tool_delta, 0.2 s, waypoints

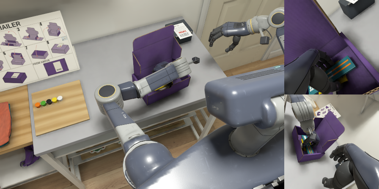R 319 698 711, -25 97 7, -93 -26 28, 58, tips 15 10 124, 21 83 125, 4 83 125, -12 84 122, -27 86 109. L 94 878 681, 0 100 1, 47 1 -88, 48, tips 15 -14 125, 21 -77 125, 4 -78 125, -13 -78 121, -27 -80 109. Base. Camera 1715, -2 83 56, 100 2 0

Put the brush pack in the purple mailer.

R500500500500500500499i500499500m500500500r500500500l500500500 L500500497500500500501t501499500i500500500m500496501l500499500 B500500500
